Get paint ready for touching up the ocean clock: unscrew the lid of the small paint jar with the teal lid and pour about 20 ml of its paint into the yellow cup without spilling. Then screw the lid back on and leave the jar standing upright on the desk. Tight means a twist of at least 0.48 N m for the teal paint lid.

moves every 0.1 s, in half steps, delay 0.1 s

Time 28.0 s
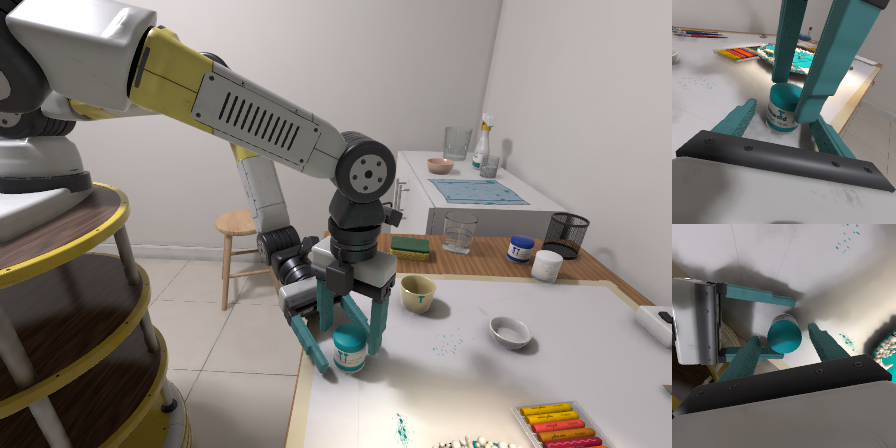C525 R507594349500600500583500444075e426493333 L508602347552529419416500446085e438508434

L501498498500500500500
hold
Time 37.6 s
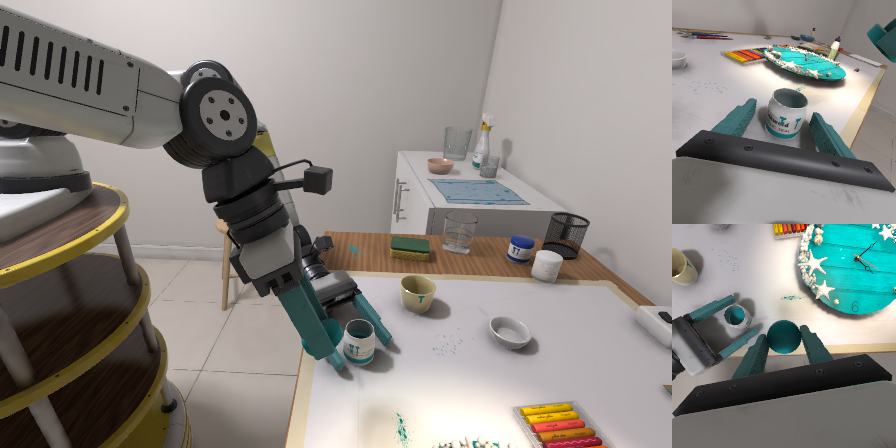C525 R497574329541591492512486402051e397484291 L514602349552529420416500446085e438511437

L497498503500500500460
L499498502500500500460
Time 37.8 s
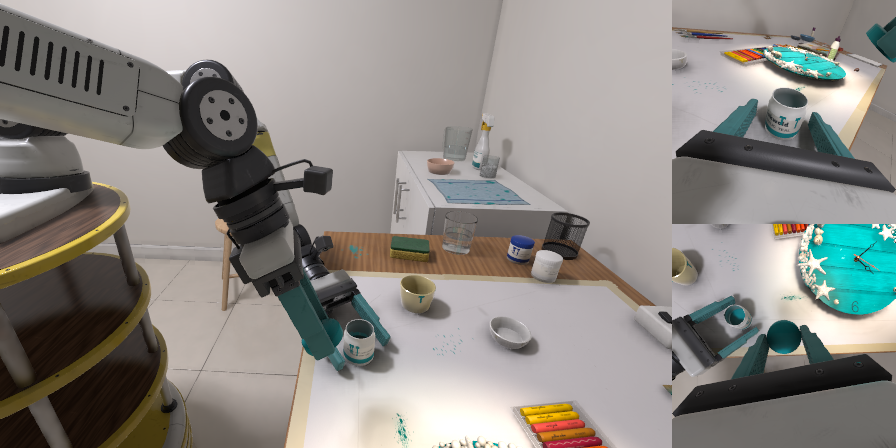C525 R497574329541591492512486402051e397484291 L514602349552529420416500446070e438511437

L499498502500500500460
L498498500500500500490
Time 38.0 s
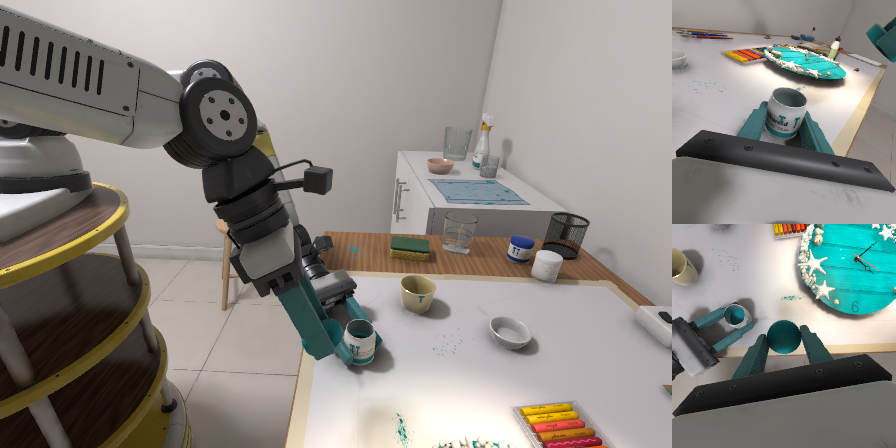C525 R497574329541591492512486402051e397484291 L514602349552529420416500446047e438511437

L498498500500500500490
L498498500500500500490
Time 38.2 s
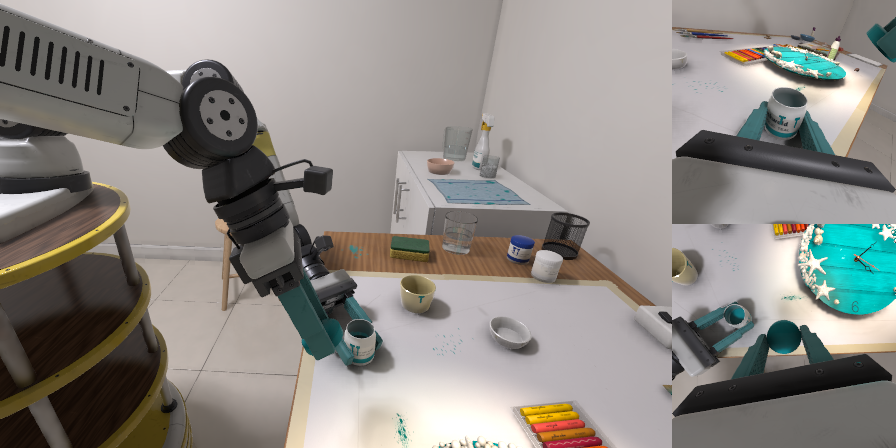C525 R497574329541591492512486402051e397484291 L514602349552529420416500446047e438511437

hold
L499494502
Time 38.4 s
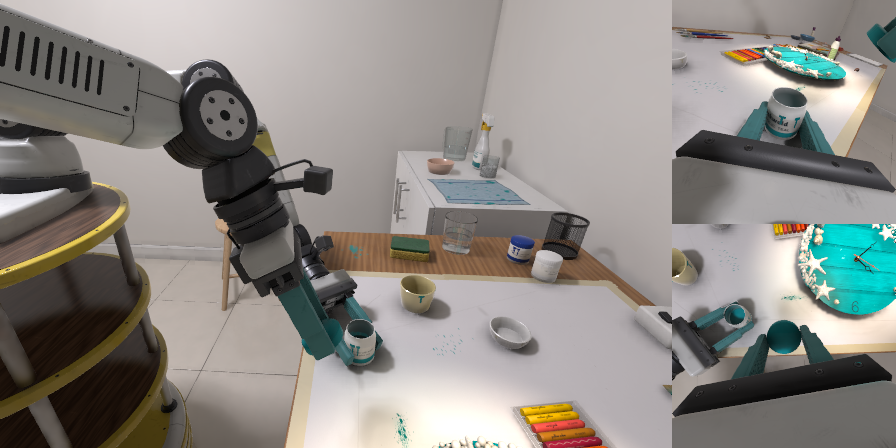C525 R497574329541591492512486402051e397484291 L514602349552529420416500446047e438511437

L501474506
L507450511502500500500
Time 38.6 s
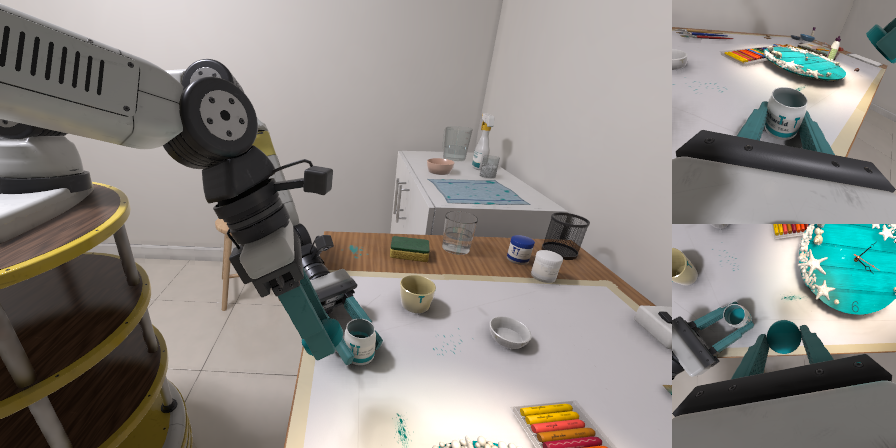C525 R497574329541591492512486402051e397484291 L514601349552529420416500446047e438511437

L516432523506500499500
L525426537510500498500
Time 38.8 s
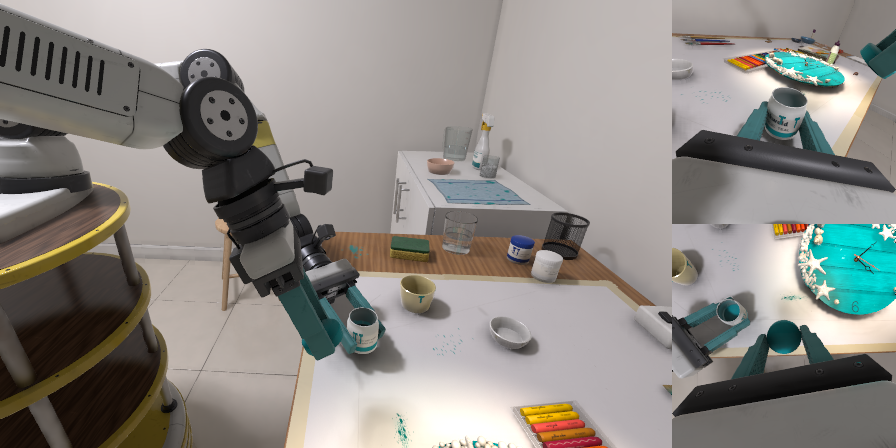C525 R497574329541591492512486402051e397484291 L515595351552530420416501446047e437506438

L543440558519498495500
L554462571530496495500e487450497
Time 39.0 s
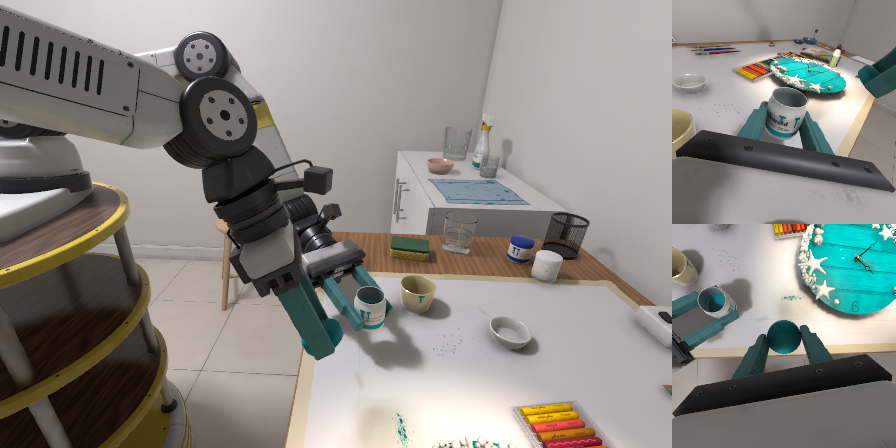C525 R497574329541591492512486402051e397484291 L519587355553533422416504446047e436499440

L560478578534494494500e489464490
L560484578534494494500e494476491
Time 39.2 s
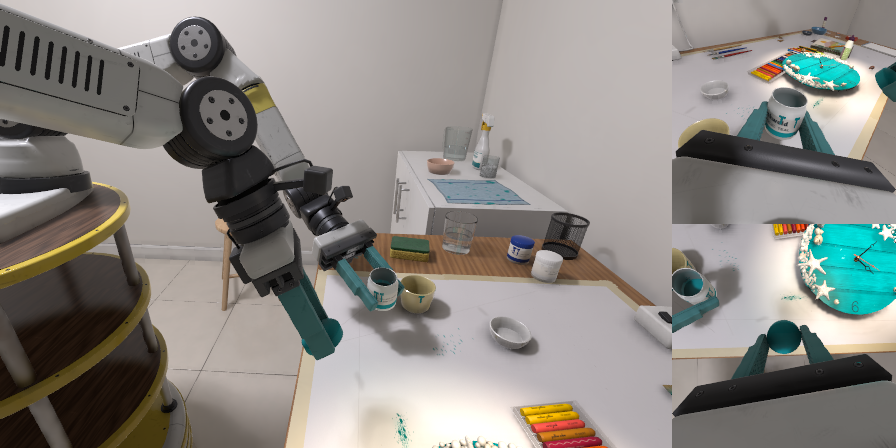C525 R497574329541591492512486402051e397484291 L525584364555541427417513445047e434493440

L557490575534496494500e495486489
L553496574535496494500e498494482
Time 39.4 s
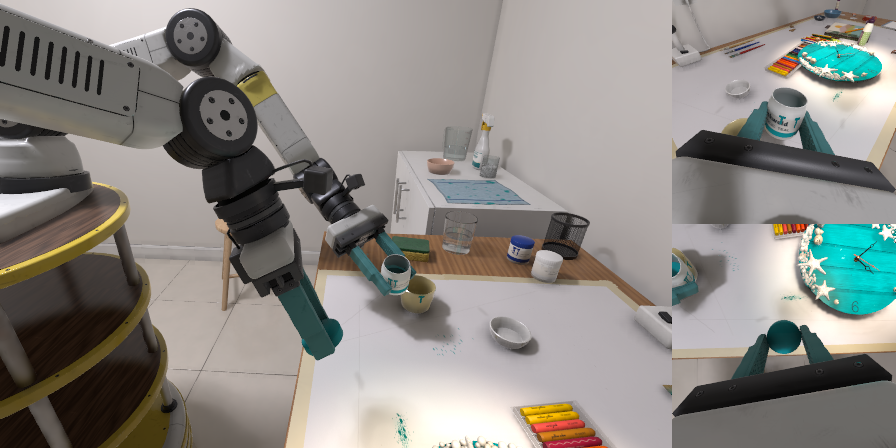C525 R497574329541591492512486402051e397484291 L532583372557549434419521446047e433489439

L547500569535496494500e500498475
L542502564534498494500e501504469
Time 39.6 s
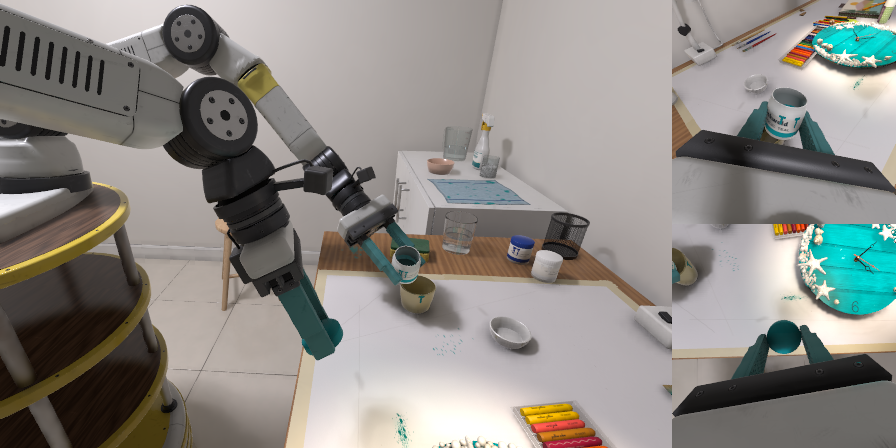C525 R497574329541591492512486402051e397484291 L538583380559556441420530448047e433488438

L536504555532500494500
L530506546528500495500
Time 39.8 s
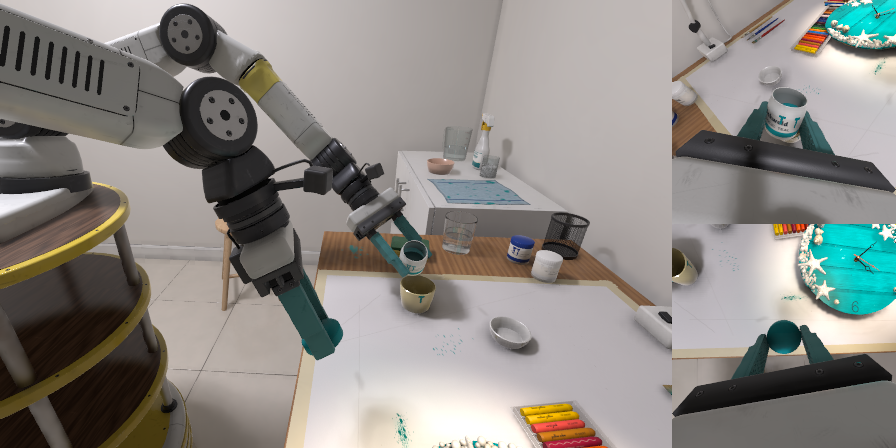C525 R497574329541591492512486402051e397484291 L542584387560561449421538453047e433487435

L526504539521498495500
L520502530518498496500
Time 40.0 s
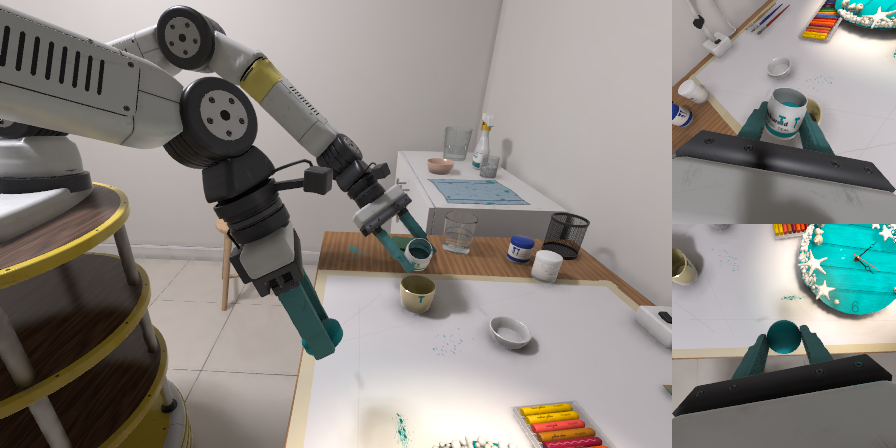C525 R497574329541591492512486402051e397484291 L546584391561565455421544456047e433488432

L508500517510500498500
hold
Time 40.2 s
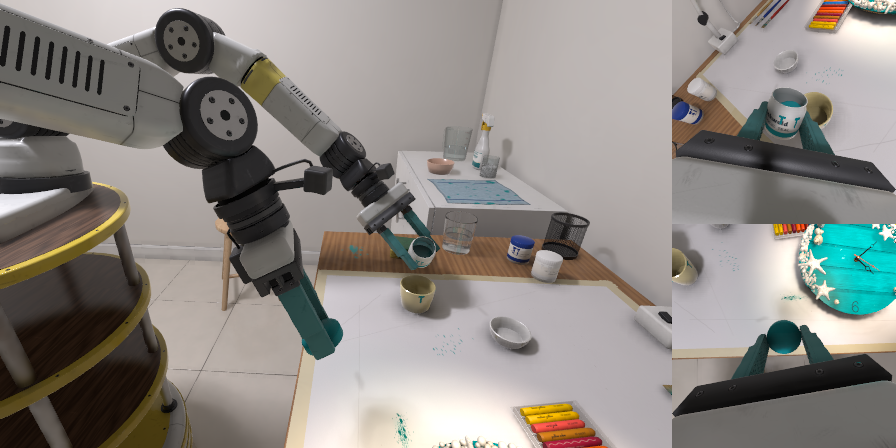C525 R497574329541591492512486402051e397484291 L548585394562567459422547459047e433489429

hold
hold
